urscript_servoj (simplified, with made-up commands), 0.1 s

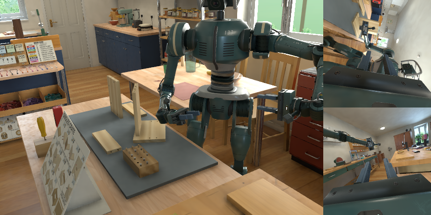R joints -6 16 -17 96 -52 54 -108, 396 -35 198, 36 89 29, 93 -37 -1, 38. L joints 85 54 -114 64 3 97 -29, 449 254 309, -31 -95 -6, -4 -5 100, 36. Torso joints 485. Base. Camera 1597 330 737, -85 -37 -37, -38 92 -5
right: servoj([-0.1042, 0.2777, -0.2989, 1.6779, -0.9080, 0.9389, -1.8837])
right: rq_move(167)
left: servoj([1.4811, 0.9487, -1.9973, 1.1237, 0.0476, 1.6916, -0.5063])
left: rq_move(172)
set_torso([0.485])
set_base([0.000, 0.000, 0.0000])

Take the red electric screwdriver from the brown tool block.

right: servoj([-0.1111, 0.2807, -0.2958, 1.6845, -0.9092, 0.9287, -1.8785])
left: servoj([1.4815, 0.9491, -1.9973, 1.1246, 0.0473, 1.6913, -0.5061])
set_base([0.000, 0.000, 0.0003])
